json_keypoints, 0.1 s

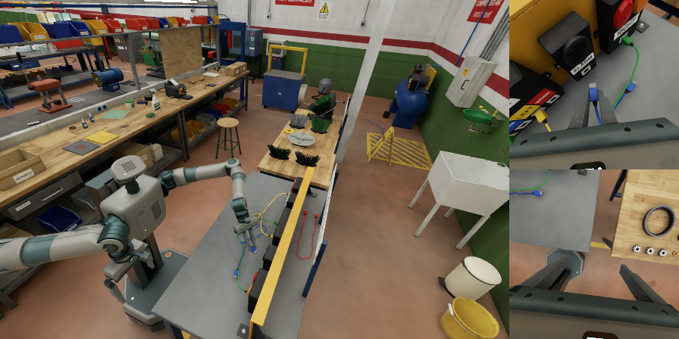R 455 -382 364, 0 0 -100, 0 -100 0, 128. L 732 85 114, 44 -25 -86, -57 -82 -5, 21. Base. Camera 978 -636 1210, -27 76 -59, 93 37 5
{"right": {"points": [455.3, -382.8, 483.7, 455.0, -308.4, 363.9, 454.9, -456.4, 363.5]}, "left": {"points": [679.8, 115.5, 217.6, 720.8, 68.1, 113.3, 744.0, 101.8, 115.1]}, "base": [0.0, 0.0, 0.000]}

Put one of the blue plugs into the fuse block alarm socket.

{"right": {"points": [455.2, -382.5, 483.8, 455.0, -308.4, 363.9, 455.0, -456.4, 363.8]}, "left": {"points": [674.4, 165.9, 218.1, 727.3, 136.3, 114.0, 735.0, 154.8, 114.6]}}
